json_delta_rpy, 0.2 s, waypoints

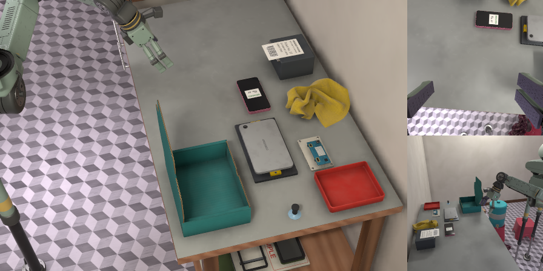R 667 -122 183, 43 -14 -89, -27 -96 2, 120. Base. Camera 54 -1346 1303, 35 58 -73, 83 -56 -5

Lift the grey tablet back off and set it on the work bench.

{"arm": {"position": {"x": 14.2, "y": -87.8, "z": 11.8}, "rotation": {"roll": -1.3, "pitch": -7.5, "yaw": -8.5}}}
